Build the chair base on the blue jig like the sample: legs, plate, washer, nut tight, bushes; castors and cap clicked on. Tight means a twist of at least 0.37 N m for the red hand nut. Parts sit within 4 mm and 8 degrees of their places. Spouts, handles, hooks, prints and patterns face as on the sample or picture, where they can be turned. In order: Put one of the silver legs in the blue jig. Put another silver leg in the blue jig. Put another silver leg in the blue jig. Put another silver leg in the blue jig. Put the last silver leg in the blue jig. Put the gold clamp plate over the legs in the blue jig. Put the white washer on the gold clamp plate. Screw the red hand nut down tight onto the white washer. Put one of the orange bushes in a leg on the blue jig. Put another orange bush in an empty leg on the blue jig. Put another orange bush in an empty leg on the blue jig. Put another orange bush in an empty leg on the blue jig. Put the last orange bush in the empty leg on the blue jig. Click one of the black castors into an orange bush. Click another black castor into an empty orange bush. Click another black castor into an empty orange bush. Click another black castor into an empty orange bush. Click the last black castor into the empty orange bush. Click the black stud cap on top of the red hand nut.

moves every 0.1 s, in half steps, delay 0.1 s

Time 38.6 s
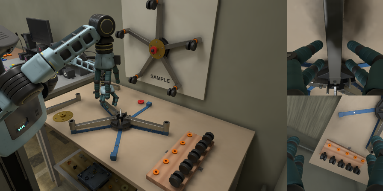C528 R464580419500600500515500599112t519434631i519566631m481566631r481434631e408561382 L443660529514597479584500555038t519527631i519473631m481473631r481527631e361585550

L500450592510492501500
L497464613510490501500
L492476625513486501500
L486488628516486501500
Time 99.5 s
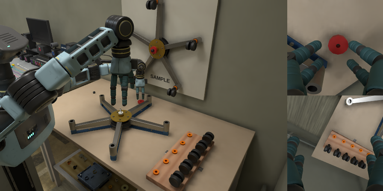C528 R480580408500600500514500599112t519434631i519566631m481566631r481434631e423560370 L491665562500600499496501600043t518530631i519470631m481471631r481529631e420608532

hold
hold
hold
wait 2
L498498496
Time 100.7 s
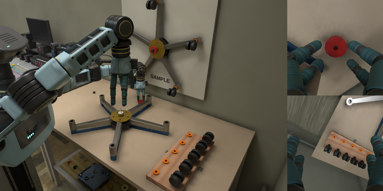C528 R480580408500600500514500599112t519434631i519566631m481566631r481434631e423560370 L491670562500600500495500600043t518530631i519470631m481471631r481529631e421610531

L497528500
L497516497t500495500i500505500m500505500r500495500
L497504497501500499500t500495500i500505500m500505500r500495500
Lt500495500i500505500m500505500r500495500
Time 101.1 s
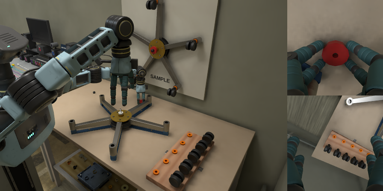C528 R480580408500600500514500599112t519434631i519566631m481566631r481434631e423560370 L491675562500600500495500600033t518524631i519475631m481475631r481525631e421611531

L497498497t500499500i500501500m500499500r500499500
Lt500497499i500505499m500505499r500495499
Lt500494498i500510497m500511497r500490497
Lt500491497i500514496m500515496r500486496
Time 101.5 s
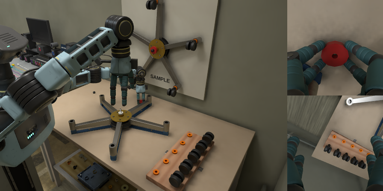C528 R480580408500600500514500599112t519434631i519566631m481566631r481434631e423561370 L491675562500600500495500600029t519522631i519477631m481477631r481523631e421611531

L497490497r500487496
L496474496m500512496
L487454488m500512496
L472436472500496500500
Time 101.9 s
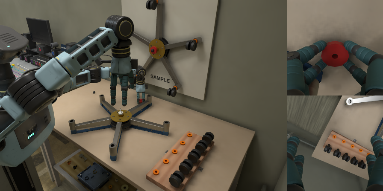C528 R480580408500600500514500599112t519434631i519566631m481566631r481434631e423560370 L491672562500600500495500600027t519521631i519478631m481478631r481522631e420610532

L455426451500492500500
L440422432500488500500
L434422418500486500500
L430424407499484501500
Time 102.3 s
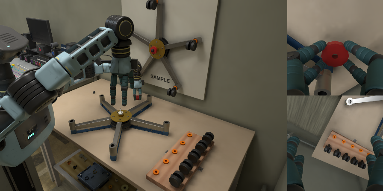C528 R480580408500600500514500599112t519434631i519566631m481566631r481434631e423561370 L482659552501600502490499599027t519521631i519478631m481478631r481522631e406603538

L433428401499482501500
L435434396497482503500
L441440390496482502500
L446446384496482502500
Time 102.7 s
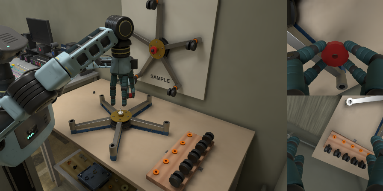C528 R480580408500600500514500599112t519434631i519566631m481566631r481434631e423561370 L472648535501600502479499598027t519521631i519478631m481478631r481522631e395597540

L453454379497480500500e482498502
L458464373499480501500
L468478371499482501500
L477492371499484501500
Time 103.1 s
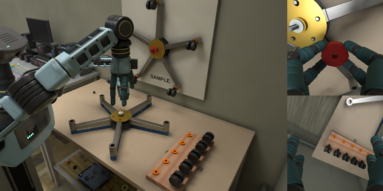C528 R480580408500600500514500599112t519434631i519566631m481566631r481434631e423561370 L465642514501600502468499595027t519521631i519478631m481478631r481522631e393597540

L486506387499486501500
L493518413
L497518443497494500500
L497512470
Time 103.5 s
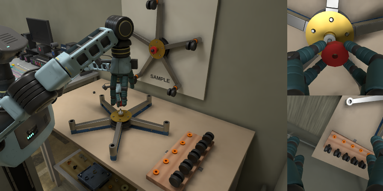C528 R480580408500600500514500599112t519434631i519566631m481566631r481434631e423561370 L463644498500600502462498593027t519521631i519478631m481478631r481522631e400599539

hold
hold
hold
hold
L499504499
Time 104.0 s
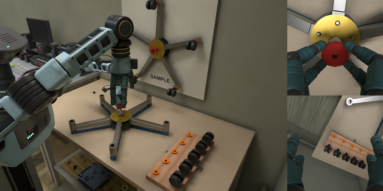C528 R480580408500600500514500599112t519434631i519566631m481566631r481434631e423561370 L463644497500600501462500592027t519521631i519478631m481478631r481522631e400599539

L499512499
L499516499499500501500
L499514499
L499514499
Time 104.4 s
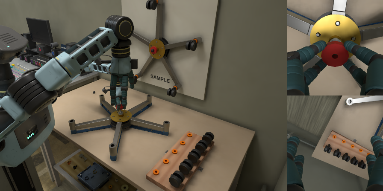C528 R480580408500600500514500599112t519434631i519566631m481566631r481434631e423561370 L463647497500600500462500592027t519521631i519478631m481478631r481522631e400599539

L499516499
L497520497
L497520497
L499518499
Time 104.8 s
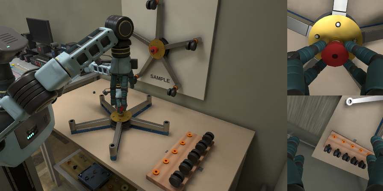C528 R480580408500600500514500599112t519434631i519566631m481566631r481434631e423561370 L463650497499600500462500592027t519521631i519478631m481478631r481522631e400599539

L499514499
hold
L497502497
hold
hold
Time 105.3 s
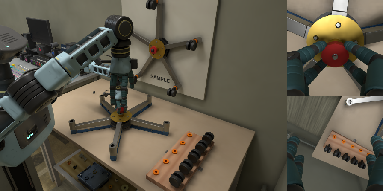C528 R480580408500600500514500599112t519434631i519566631m481566631r481434631e423561370 L463652497500600500462500592027t519521631i519478631m481478631r481522631e399599539

L497502497500504500500
L497502497500510500500
L497502497500530500500
L497502497500552500500
L497502497500582500500
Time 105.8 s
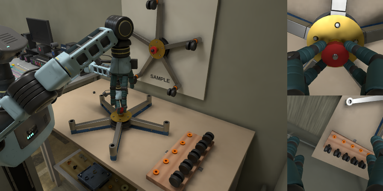C528 R480580408500600500514500599112t519434631i519566631m481566631r481434631e423561370 L463652497500600500471500596027t519521631i519478631m481478631r481522631e399599539

L497502497500608500500
L497502497500624500500
L497502497500632500500
L497502497500632500500
